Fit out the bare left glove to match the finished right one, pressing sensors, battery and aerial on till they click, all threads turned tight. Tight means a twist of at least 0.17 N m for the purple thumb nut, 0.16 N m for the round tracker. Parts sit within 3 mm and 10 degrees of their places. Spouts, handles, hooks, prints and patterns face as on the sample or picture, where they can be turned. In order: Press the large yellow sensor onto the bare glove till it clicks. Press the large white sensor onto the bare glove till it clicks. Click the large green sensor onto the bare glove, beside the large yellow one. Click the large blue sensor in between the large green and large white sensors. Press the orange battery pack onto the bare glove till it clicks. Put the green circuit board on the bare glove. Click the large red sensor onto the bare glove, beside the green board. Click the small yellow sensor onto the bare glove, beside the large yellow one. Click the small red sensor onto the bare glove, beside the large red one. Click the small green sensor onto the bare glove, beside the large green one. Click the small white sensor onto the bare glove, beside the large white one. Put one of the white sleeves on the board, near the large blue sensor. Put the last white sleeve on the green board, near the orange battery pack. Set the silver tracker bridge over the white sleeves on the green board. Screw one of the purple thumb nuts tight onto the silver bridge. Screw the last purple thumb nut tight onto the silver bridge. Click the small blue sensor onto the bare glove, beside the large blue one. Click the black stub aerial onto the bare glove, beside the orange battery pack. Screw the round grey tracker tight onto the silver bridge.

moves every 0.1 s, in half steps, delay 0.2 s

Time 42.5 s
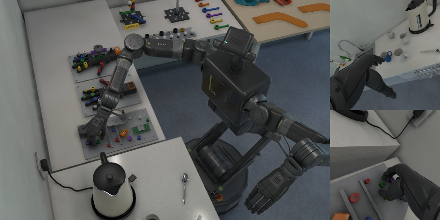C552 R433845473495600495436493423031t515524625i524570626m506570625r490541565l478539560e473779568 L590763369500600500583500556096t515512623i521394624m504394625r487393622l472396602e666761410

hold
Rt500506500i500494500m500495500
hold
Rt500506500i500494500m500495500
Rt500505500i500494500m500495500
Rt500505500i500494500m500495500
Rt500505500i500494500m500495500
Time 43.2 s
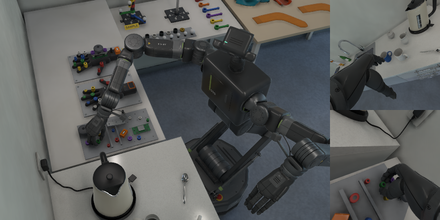C552 R433845473495600495436493423019t515530625i524563626m506564625r490541565l478539560e473779568 L590763369500600500583500556096t515512623i521394624m504394625r487393622l472396602e666761410

Rt500500499i500499500m500495500
Rt501505499i499496499m500498499
Rt501513496i499494497m500496497r500500498l501500498
Rt502516495i499493497m500496497r500500497
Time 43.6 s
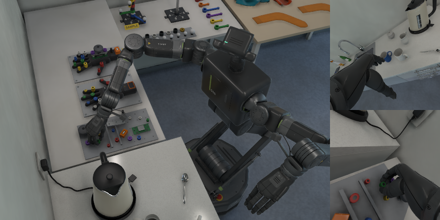C552 R433844473495600495436493423014t515531625i524560626m506559626r490541565l478539560e473779568 L590763369500600500583500556096t515512623i521394624m504394625r487393622l472396602e666761410

R501492503r500500497l501500497
R501478503t502513496i498493498m500495498r500500497
R497456514i498492498m500494498r500500497l501500497
R493438536r500500497
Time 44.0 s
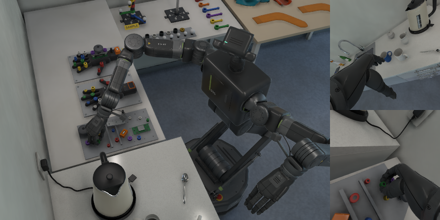C552 R433844473495600495436493423011t515534624i525559626m506560625r490541562l479539557e473779568 L590763369500600500583500556096t515512623i521394624m504394625r487393622l472396602e666761410

R486434565e509470561
R482448594r500501497l500500498e514478582
R476470613t502513496l500500498e520488593
R475484621l500501498
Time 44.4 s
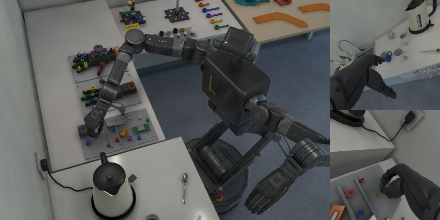C552 R431833481495600495436493424011t515534624i524559626m507560625r490540559l479539554e475774578 L590763369500600500583500556096t515512623i521394624m504394625r487393622l472396602e666761410

R474492620r499501498
R476498619i498491497l500501499
R474498619
R474500619
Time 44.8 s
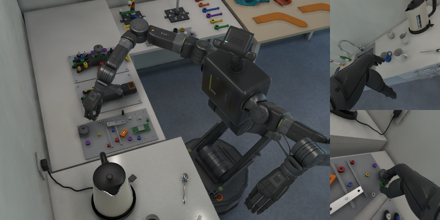C552 R426830504495600495436493423011t515534624i524559626m507560625r490542557l479540552e480775597 L590763370500600500583500556096t515512623i521394624m504394625r487393622l472396602e666761410

R475500617r500501499l500501499
R476500613
R480502597
R482506581
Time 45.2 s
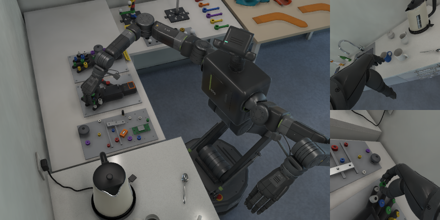C552 R421830527495600494436493423011t515534624i524559626m507560625r490542556l478541551e488779611 L590763370500600500583500556096t515512623i521394624m504394625r487393622l472396602e666761410

R487512557
R492518531
R496516509
hold
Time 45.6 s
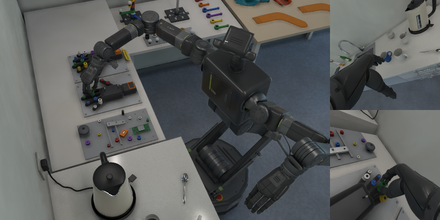C552 R418832542495600495436493423011t515534624i524559626m507560625r490543555l478542551e492781617 L590763370500600500583500556096t515512623i521394624m504394625r487393622l472396602e666761410

R500502500
hold
hold
hold
hold
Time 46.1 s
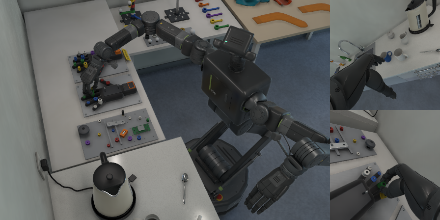C552 R418834543495600495436493423011t515534624i524559626m507560625r490543555l478542551e492781617 L590763370500600500583500556096t515512623i521394624m504394625r487393622l472396602e666761410

R499498497
R500498496
hold
hold
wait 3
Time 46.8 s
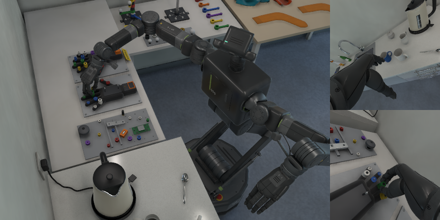C552 R418834542495600495436493423011t515534624i524559626m507560625r490543555l478542551e491781616 L590763370500600500583500556096t515512623i521394624m504394625r487393622l472396602e666761410

hold
R499504502
R499508502t503513496m499493497
R499512502
R500512500
R500508500
hold
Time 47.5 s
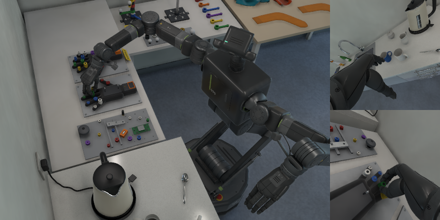C552 R418836542495600495436493423011t516534624i524559626m506559625r490543555l478542551e491781616 L590763370500600500583500556096t515512623i521394624m504394625r487393622l472396602e666761410

Rt502516495i498490496
Rt502517494i498489496m500493497
Rt502518494
R500506500t503525490i497486495m500489495r500501501e498494499
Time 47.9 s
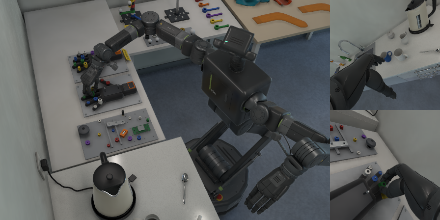C552 R418836542495600495436493423010t515534624i524559626m506559625r490543555l478542551e491781616 L590763370500600500583500556096t515512623i521394624m504394625r487393622l472396602e666761410

R500516500t504529488i496484494m500487494
R500524500
R499532502
R499538502r500500499
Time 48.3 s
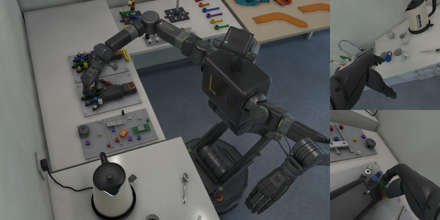C552 R418836542494600494436492424010t515534624i523558626m507559625r490543556l478542551e491781616 L590763370500600500583500556096t515512623i521394624m504394625r487393622l472396602e666761410

R499542502t503530487
R501544503
hold
hold
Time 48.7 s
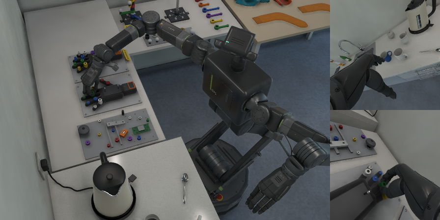C552 R418837542493600493436490424010t515533624i523558626m507558624r490543556l478541551e491781616 L591763370500600500583500556096t515512623i521394624m504394625r487393622l472396602e666761410

hold
R501534503
R501522503
R501510503
R501500503
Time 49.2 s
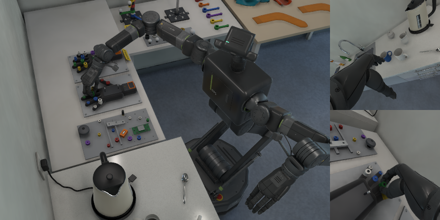C552 R418837542494600494436491424010t515533624i523558626m507558624r490543556l478541551e491781616 L591763370500600500583500556096t515512623i521394624m504394625r487393622l472396602e666760410

R501496503
R501496503
Rt503527489i498486494m499489495
Rt502522492i499488495m499491496
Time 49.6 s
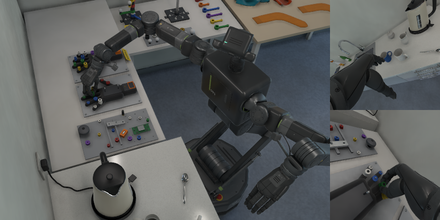C552 R418836542495600495436493423010t515533624i524558626m507559625r490543556l478541551e491781616 L590763370500600500583500556096t515512623i521394624m504394625r487393622l472396602e666761410

Rt502523491m499490495
R500496500t503526490i497487495m499489495
Rt503529488i496486494m499487494
Rt503530487i496485494m499487493
hold
R499494502
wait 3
R499496502t502515495i498492497m500493497
R499500502t500499500i500499500m500499500
R499498502i500501500m500501500
R500496500t500499500i500501500m500502500
R502486501t500499500i500502500m500502500
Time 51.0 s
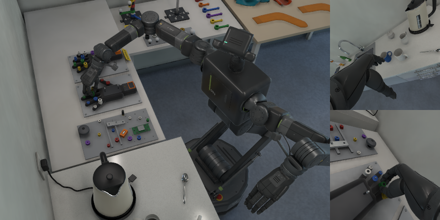C552 R418836542495600494436493423013t515532625i524559626m506559625r490543556l478541551e491781616 L590763370500600500583500556096t515512623i521394624m504394625r487393622l472396602e666761410

R506474496t500498500i500502500m500502500
R524468477t500494500i500508499m500507500r500498504l500499503
R546472453i500507499
R568482434i500504500m501504500r500498507l501498506
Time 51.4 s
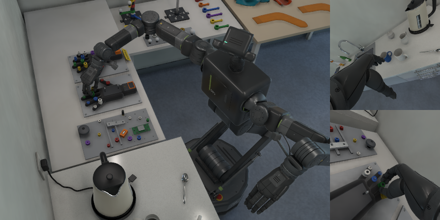C552 R419833542495600495436493424017t515530625i524562626m506562625r490543556l478541551e492780617 L590763370500600500583500556096t515512623i521394624m504394625r487393622l472396602e666761410

R578492423l501499504e494488493
R582498418r500500504l500500502e489486485
R582498418r500500502l500500502
R582500420r500500502
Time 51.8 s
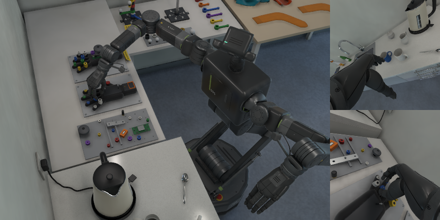C552 R432830529495600495436493424027t515525625i524568626m506568625r490541563l479539557e491778615 L590763370500600500583500556096t515512623i521394624m504394625r487393622l472396602e666761410

R580500419
R582500418l501500501
R582500420e469484447
R582500420l500500501e467480436
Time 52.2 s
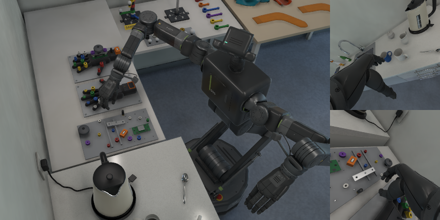C552 R448830513495600495436493423027t515525625i524568626m506568625r490541565l478539558e486777608 L590763370500600500583500556096t515512623i521394624m504394625r487393622l472396602e666761410

R580498419
R582502420
R582506420
R574516428e472496410
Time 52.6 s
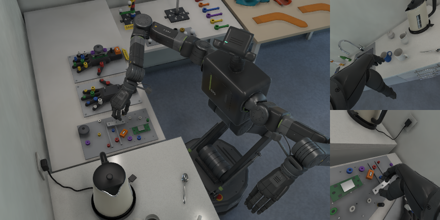C552 R464830497495600495436493423027t515525625i524568626m506568625r490541566l478539559e479774595 L590763370500600500583500556096t515512623i521394624m504394625r487393622l472396602e666761410

R565526435e476504416
R547538454e484514430
R530544471e489520455
R512538490
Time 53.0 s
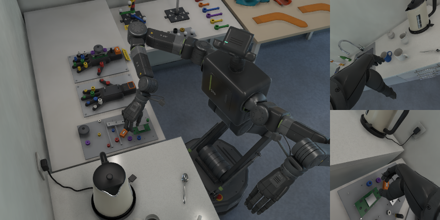C552 R478834482495600495436493423027t515525625i524568626m507568625r490541566l478539559e474775578 L590763369500600500583500556096t515512623i521394624m504394625r487393622l472396602e666761410

R505528498
R501516503
hold
hold
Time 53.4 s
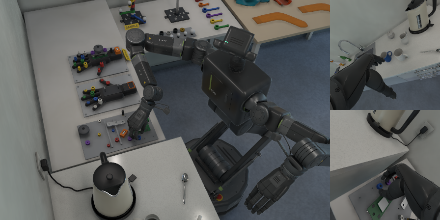C552 R481841480495600495436493423027t515525625i524568626m507568625r490541566l478539559e474778575 L590763370500600500583500556096t515512623i521394624m504394625r487393622l472396602e666761410

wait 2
R499500504
hold
R499498504
hold
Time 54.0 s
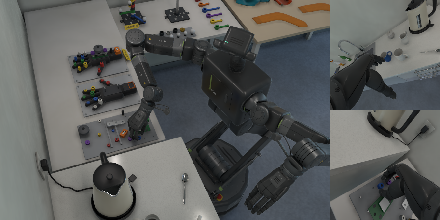C552 R481841480495600495436493423027t515525625i524568626m507568625r490541566l478539559e474778575 L590763369500600500583500556096t515512623i521394624m504394625r487393622l472396602e666761410

hold
hold
hold
hold
R499500502
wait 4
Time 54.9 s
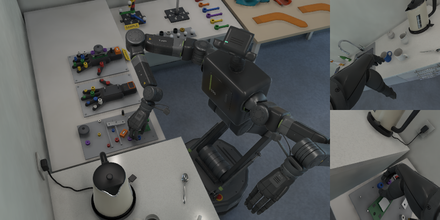C552 R481841480495600495436493423027t515525625i524568626m507568625r490541566l478539559e474778575 L590763369500600500583500556096t515512623i521394624m504394625r487393622l472396602e666761410

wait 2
R500508500
R500516500
R500518500
R499512502
hold
R499502502
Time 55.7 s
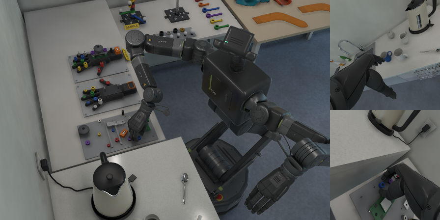C552 R481844480495600495436493423027t515525625i524568626m507568625r490541566l478539559e474780575 L590763369500600500583500556096t515512623i521394624m504394625r487393622l472396602e666761410

hold
hold
Rt500504500i500496500m500498501
Rt500506500i500493500m500495501
Rt500506500i500493500m500495500
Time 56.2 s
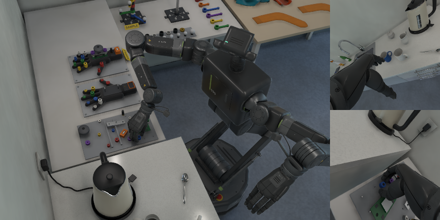C552 R481845480495600495436493423026t515526625i524567626m507567625r490541566l478539559e474780575 L590763369500600500583500556096t515512623i521394624m504394625r487393622l472396602e666761410

Rt500505499i500493499m500493499
Rt500505500i500493500m500494500
Rt500501500i499498500m500495500
Rt501503499i499498499m500499499
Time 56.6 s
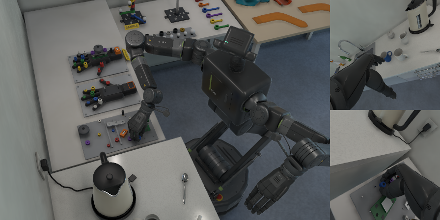C552 R481845480495600495436493423013t515531625i525559626m507560626r490541566l478539559e474780575 L590763369500600500583500556096t515512623i521394624m504394625r487393622l472396602e666761410

Rt501511496i498495497m499497497r500500499l501500498
Rt502517495i499492497m499495497r500500497
Rt502515495m500494497l501500497
R499496502r500500497
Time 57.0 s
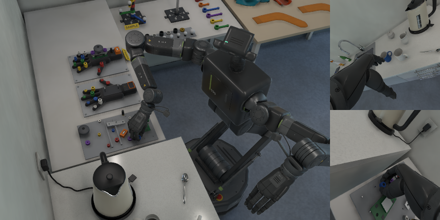C552 R481845480495600495436493423011t514533624i524559625m506559625r490541564l479539558e474780575 L590763369500600500583500556096t515512623i521394624m504394625r487393622l472396602e666761410

R499484502500498500500t502514495i498491497m500493497r500500497l501500498
R496468505500496500500r500500497l500500498
R484448515500492500500
R466436532498488499500r500500497l500500498e514462559
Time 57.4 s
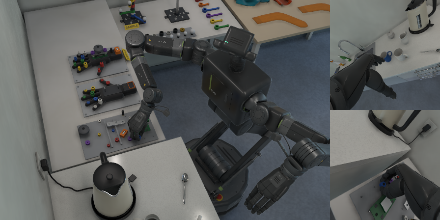C552 R481842480495600495437493423011t515533624i525558625m507559625r490540561l479539555e474779575 L590763369500600500583500556096t515512623i521394624m504394625r487393622l472396602e666761410

R445440554498486499500
R428456571500486500500r500501498l500501498
R416478581500486500500
R411490584500486500500
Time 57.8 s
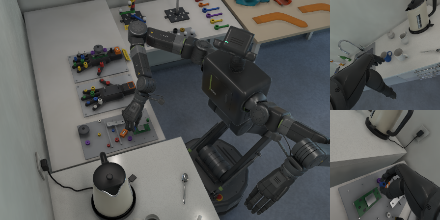C552 R472831489496600494444493418011t515533624i525558625m506559625r490541558l479540553e478773590 L590763370500600500583500556096t515512623i521394624m504394625r487393622l472396602e666761410

R411496584500486500500t502515495r499501499l500501499
R413498583500486500500t502516495
R413500583500486500500l500501499
R412500584502484501500r500501499e525508542
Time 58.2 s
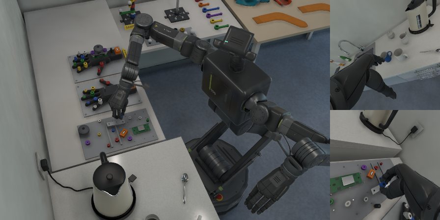C552 R455830505497600493452493413011t515533624i525558625m506559625r490542557l478541552e484776606 L590763370500600500583500556096t515512623i521394624m504394625r487393622l472396602e666761410

R413500583502484501500e517504528
R413498583500486500500
R418500580500486500500
R424498572499484502500
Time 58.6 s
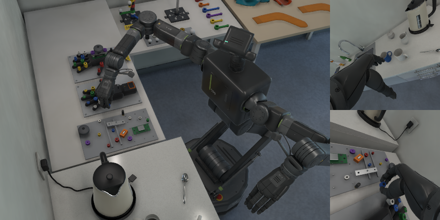C552 R437830521498600494460493409011t514533624i525558625m506559625r490543556l478542551e488778612 L590763370500600500583500556096t515512623i521394624m504394625r487393622l472396602e666761410

R437506559501484503500
R450510547502486501500
R470514529502488501500
R486518514500490500500
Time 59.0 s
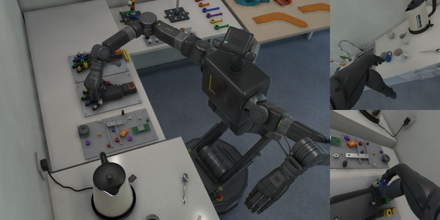C552 R424831534498600493470493405011t514533624i525558625m506559625r490543556l478542551e488780611 L590763370500600500583500556096t515512623i521394624m504394625r487393622l472396602e666761410

R497512503
hold
hold
hold
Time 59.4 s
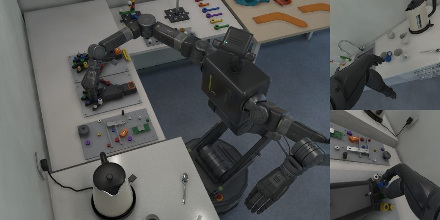C552 R423834535498600493474493404011t514533624i525558625m506559625r490543556l478542551e487781610 L590763370500600500583500556096t515512623i521394624m504394625r487393622l472396602e666761410

R500500500
hold
R501502498
Rt503516495i497490496
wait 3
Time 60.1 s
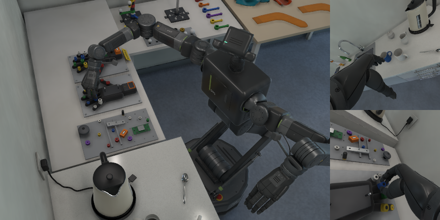C552 R423834535498600493474493404011t515533624i524558625m506559625r490543556l478542551e487781610 L590763370500600500583500556096t515512623i521394624m504394625r487393622l472396602e666761410

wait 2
R500502500
R500506500
R500510500
R499510502
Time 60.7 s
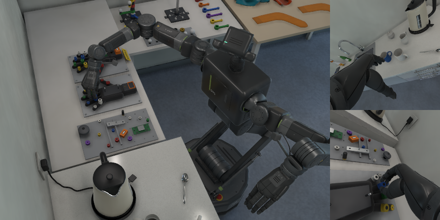C552 R423834535498600493474493404011t515533624i524558625m506559625r490543556l478542551e487781610 L590763370500600500583500556096t515512623i521394624m504394625r487393622l472396602e666761410

hold
hold
R502500501
hold
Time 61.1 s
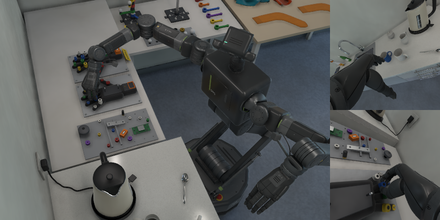C552 R423836535498600493474493404011t515533624i524558625m506559625r490543556l478542551e487782610 L590763370500600500583500556096t515512623i521394624m504394625r487393622l472396602e666761410

hold
R500510500t503524491i498487495m499490496
R500518500t504528489i497485494m499488495
R500526500t504528488
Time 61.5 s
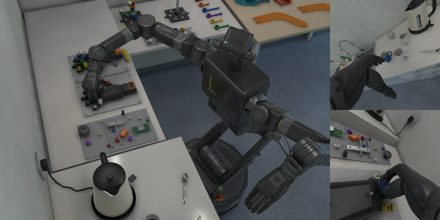C552 R423836535498600493474493404011t515533624i524558625m506559625r490543556l478542551e487782610 L590763370500600500583500556096t515512623i521394624m504394625r487393622l472396602e666761410

R499534502i497485494
R499536502
R499538502m500487494e499502497
R499538502503498497500
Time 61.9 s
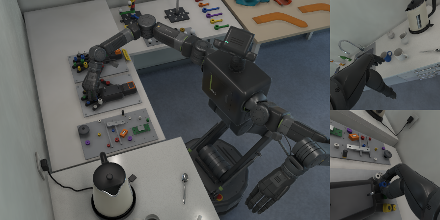C552 R423837535497600492473491404010t514533623i524557625m506558624r490543556l478542551e487782610 L591763370500600500583500556096t515512623i521394624m504394625r487393622l472396602e666761410

hold
hold
R501534503
R503520503
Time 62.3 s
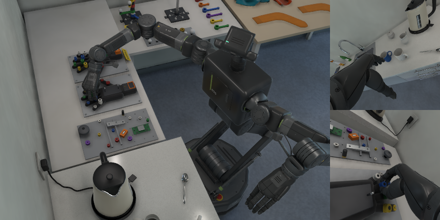C552 R422838535497600492474491404010t514532624i524556625m507557623r490543556l478542551e486782610 L591763370500600500583500556096t515512623i521394624m504394625r487393622l472396602e666761410

R503508503
R503496503
R503488503
R501488503
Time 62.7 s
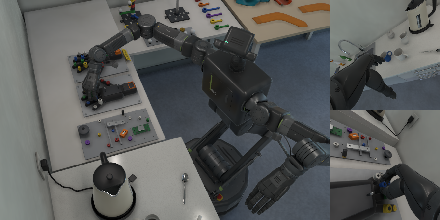C552 R422837535497600493474492404010t514532624i524556625m507557624r490543556l478542551e487782610 L590763370500600500583500556096t515512623i521394624m504394625r487393622l472396602e666761410

hold
hold
R502496501t503522492i497489495m499490495
R502498501t501507498i499496499m499496499
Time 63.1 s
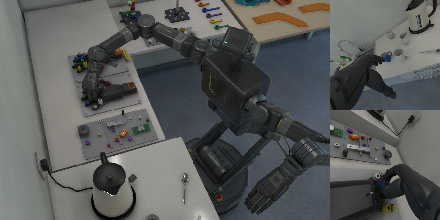C552 R422837535498600493474493404010t515533624i525557625m507558625r490543556l478542551e487782610 L590763370500600500583500556096t515512623i521394624m504394625r487393622l472396602e666761410

Rt500499500i500501500m500501500
R502496501t500499500i500501500
R502484501500504500500t500499500i500501500m501502500
R503474497500512500500t500498500i500502500m500502500
R514468486501524498500t500495500i500507500m500505500r500499501l500499501
